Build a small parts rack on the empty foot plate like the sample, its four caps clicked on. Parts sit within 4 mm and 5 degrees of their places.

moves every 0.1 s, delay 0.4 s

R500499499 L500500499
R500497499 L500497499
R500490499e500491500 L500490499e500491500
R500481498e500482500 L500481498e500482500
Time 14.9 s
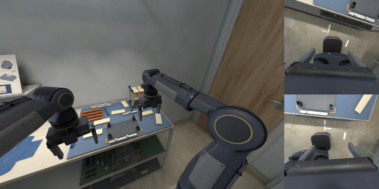C529 R510594353500600500586500551110e555544290 L438594306500600500586500551110e425542229 E469529

R500474498e500476500 L500474498e500476500
R500472498e500477501 L500472498e500477501
R500474499e500478501 L500474499e500478501
R500477499e500478500 L500478499e500478501
R500481499e500478500 L500482499e500478500
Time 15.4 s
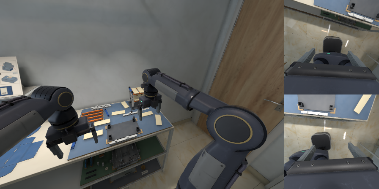C529 R510593353500600500586500551110e555544290 L438594305500600500586500551110e425542229 E469529

R500486499e500480499 L500487499e500480500
hold
hold
hold
hold
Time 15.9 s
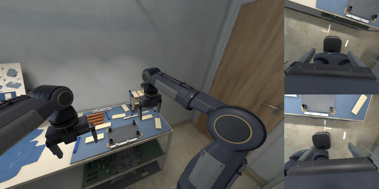C529 R510593354500600500586500551110e555544290 L438594306500600500586500551110e425542229 E469529

hold
B501498498
B504493492
B510485482
B515476471
B520467461
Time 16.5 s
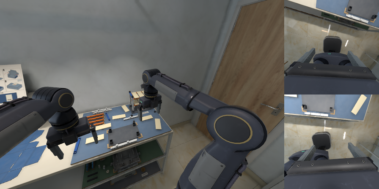C529 R510594353500600500586500551110e555544290 L438595306500600500586500551110e425542229 E469529

B524459453
B529451444
B531447439
R501499498 B533441431
B534438428
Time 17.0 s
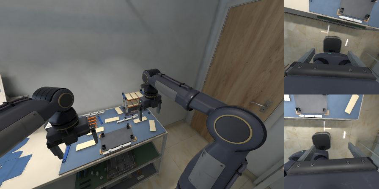C529 R510594354500600500586500551110e558544292 L438595306500600500586500551110e427542233 E470529

B535438428
B536437428
B534439429
B533440431
B531445436
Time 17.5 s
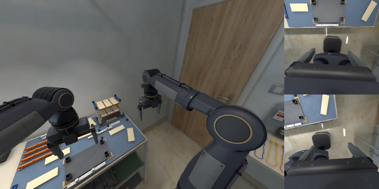C529 R510594353500600500586500551110e559544291 L438595306500600500586500551110e427542234 E470529

B529451443
B526456448
B522464457
L499499497 B517471466
B512481478
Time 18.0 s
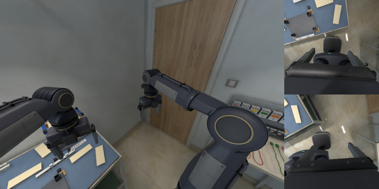C529 R510594353500600499586500551110e555544288 L438595305500600500586500551110e424542227 E469529

B506490489
hold
hold
hold
hold
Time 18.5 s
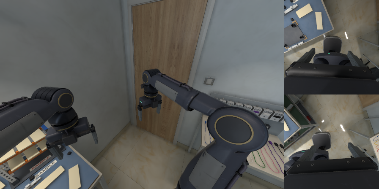C529 R510594353500600499586500551110e555544289 L438594305500600500586500551110e424542228 E469529

hold
hold
hold
E502501
E516504
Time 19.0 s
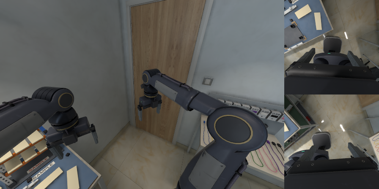C529 R510594353500600500586500551110e555544290 L438594306500600500586500551110e425542229 E469529

E541510
E574518
E606525
E633532
E652537
E663540
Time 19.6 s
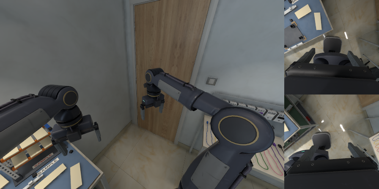C530 R521593352500600500590500544110e560544285 L445594311500600500590500544110e425541235 E474530

E664540
E655537
E636533
E608526
E574518
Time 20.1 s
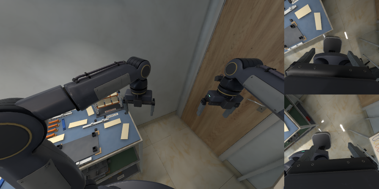C540 R598589309500600500597500474110e584540233 L514590327500600500597500475110e449537283 E515540

hold
hold
hold
hold
hold
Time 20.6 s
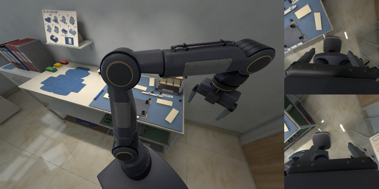C549 R628586238500600500564500423110e572537184 L569587303500600500564500423110e491534303 E551548

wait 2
L489503505
L478508512500499499460
L465517520499494498460
L458525524498489496460
L454532526496482494500
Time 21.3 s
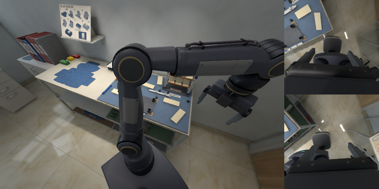C549 R628586234500600500561500421110e570536182 L572586300500600500561500421110e493534304 E553549

L455533526495476493500
L456534525493471492460
L458532524492469491460
L460531523490469491460
L460531523489469492460
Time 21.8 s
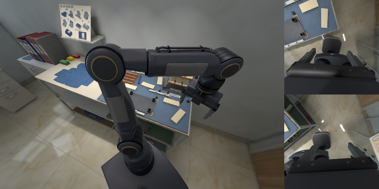C549 R628586234500600500561500421110e570536182 L553598311507600497575492434092e469536305 E553549

L459532523488469493460
L458532524487469494468
L460531523486471494500e486505484
L460531523485472494500e495502489
L462529522485473495500e505498496
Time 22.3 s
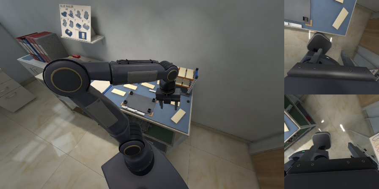C549 R628586234500600500561500421110e571536182 L532616324526596489595472486049e447542296 E553549

L465526520485476496500e512493503
L470523518487480497500e517492511
L474520515488483498500
L478517513489485499500
L480516511489487499500
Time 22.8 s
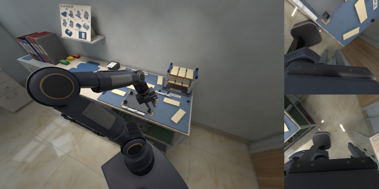C549 R628586234500600500561500421110e571536182 L512631335544588482585466541024e446542292 E553549

L484513507491490499500
L487509507494492499500
L488507508496493500500e577499535
L488509508494492500500e554509538
L487510508493492499500e532515537
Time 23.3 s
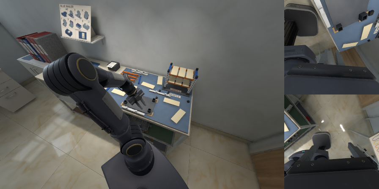C549 R628586234500600500561500421110e571536182 L500641342553581477568475569024e464537303 E553549

L482513509491490498500
L477517512489488498500
L474520514488488498500
L470523516488489499500
L465528519490491499500
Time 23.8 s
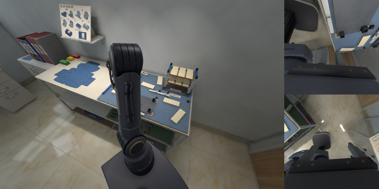C549 R628586234500600500561500421110e570536182 L494646346558578476557483580024e490541323 E553549

L462532520493492499500
L469530516496495500500
L480522510499498500500e491530521
L491511504e497515510
hold
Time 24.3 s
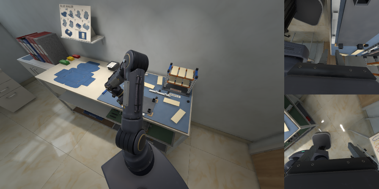C549 R628586234500600500561500421110e570536182 L481656354564572472542497590024e491558344 E553549

hold
L500499499
hold
hold
hold
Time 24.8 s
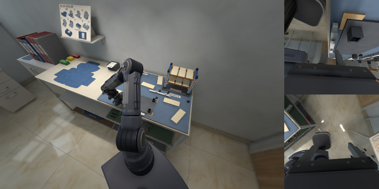C549 R628586234500600500561500421110e571536181 L472666359566570473539500592024e487571354 E553549

L499498498
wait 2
L500499499
hold
L501503499
L504511498
L505516497
L505515497499500500500
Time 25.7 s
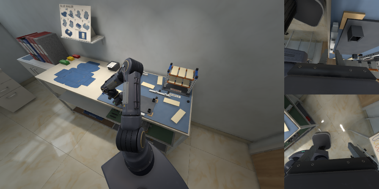C549 R628586234500600500561500421110e571536181 L472666359565570473539500592024e487571354 E553549

L503513497
L503511497
L503510497
L502509498
L501506498
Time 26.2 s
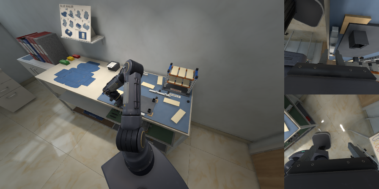C549 R628586234500600500561500421110e571536181 L474672358565570472539501592024e487574356 E553549

hold
hold
L500499499501500500476
hold
hold
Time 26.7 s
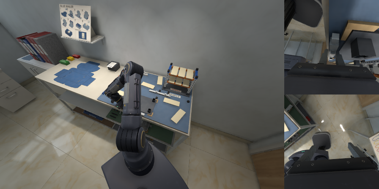C549 R628586234500600500561500421110e571536181 L475676357565570472539501592024e487578358 E553549

hold
hold
hold
hold
hold
L500489499
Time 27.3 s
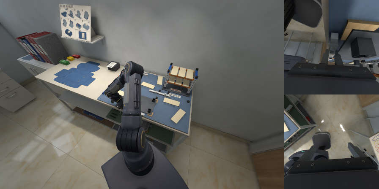C549 R628586234500600500561500421110e571536181 L476676357565570473539500592017e487577357 E553549

L501478499
L506471498504504498500e507477486
L513473497508509496500
L516477498514516493500
L515479498520522491500
L512482498522524490500
L511484498523525490500
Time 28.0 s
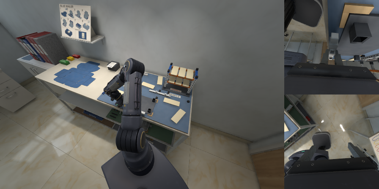C549 R628585234500600500561500421110e571536182 L478667357565571473544494590017e489569352 E553549

L511486498523524490500
L511486499523525490500
L511486498522524490500
L511486498523525490500e495485485
L510486498523524490500e496486485
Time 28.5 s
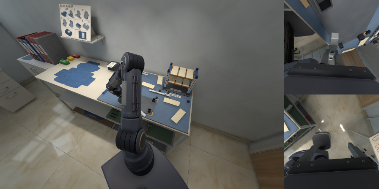C549 R628585234500600500561500421110e571536182 L484659357565570472569460561017e488559345 E553549

L511486498522524490500
L511486498523525490500
L511486498523524490500
L511485498523525490500
L510486498522524490500
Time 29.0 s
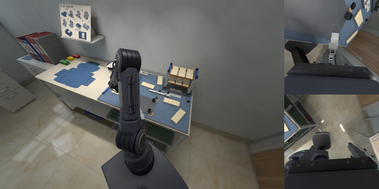C549 R628586234500600500561500421110e571536182 L490652357566570473574433506017e485551337 E553549

L511486499523525490500
L511486498523525490500
L511486498523524490500
L511487498522524490500
L511487499523525490500
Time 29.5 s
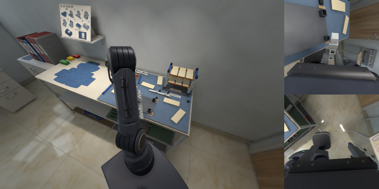C549 R628586234500600500561500421110e571536182 L497645356565570472548433444017e480544327 E553549

L512487499523525490500
L512486498523524490500
L513486497522524490500
L514485498522523490500
L516485498520521491500
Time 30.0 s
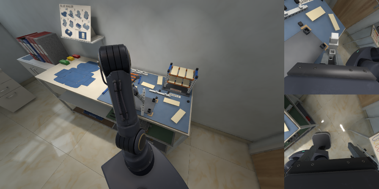C549 R628586234500600500561500421110e571536182 L503638356565571472505459409017e476540320 E553549

L519487498515517493500
L519493497509511496500
L513504498504504498500
L505513499502501499500
L500512499
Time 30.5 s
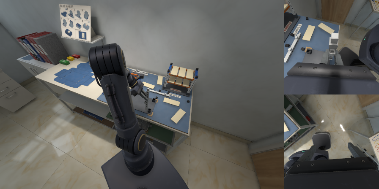C549 R628586234500600500561500421110e571536182 L511632355566570472465496406017e474538313 E553549

hold
hold
hold
hold
L499503498
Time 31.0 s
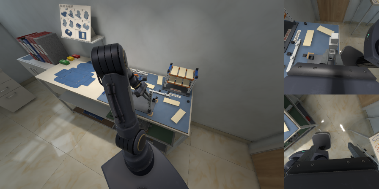C549 R628586234500600500561500421110e570536181 L514635355566570472461500408017e475539316 E553549

L500506498501500501500
L500507498
L500506499
L499507499
L499508499
L499510499
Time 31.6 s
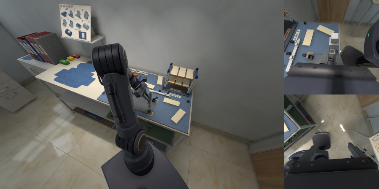C549 R628586234500600500561500421110e571536182 L515637355565571473461500408017e476539316 E553549

L499511499
L499510499
L499509499
L499507499
L499505499
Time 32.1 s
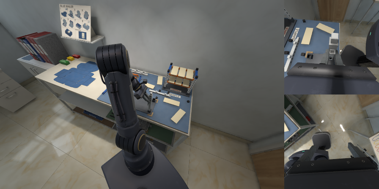C549 R628586234500600500561500421110e571536182 L514642355565571473461500408017e477540320 E553549

hold
hold
hold
L500501499500500500513
hold
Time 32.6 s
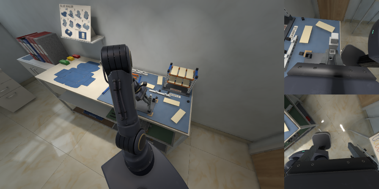C549 R628586234500600500561500421110e571536182 L514645355565571473461500408017e478542323 E553549

hold
hold
hold
hold
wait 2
L490488503
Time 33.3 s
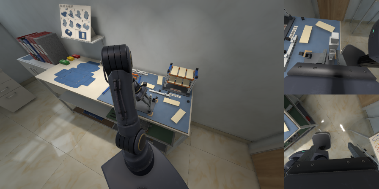C549 R628586234500600500561500421110e570536182 L515646355565571473461500408030e478542323 E553549

L481477506
L477470508
L480470508
L490473511500500501500
L500479516501500503506
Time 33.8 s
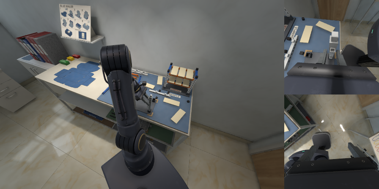C549 R628586234500600500561500421110e570536182 L511641356565571473461500408030e477541321 E553549

L509494529504500509500
L512509542507500516500
L513520547510500524500e525507519
L512524546512500529500
L514526543514500532500
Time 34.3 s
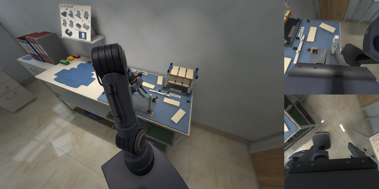C549 R628586234500600500561500421110e571536182 L507631365561575475462500408030e476539317 E553549

L516526540514499533500
L521525536514499533500
L525524531514500533500
L529523525515500532500
L532522520515500532500e584537497
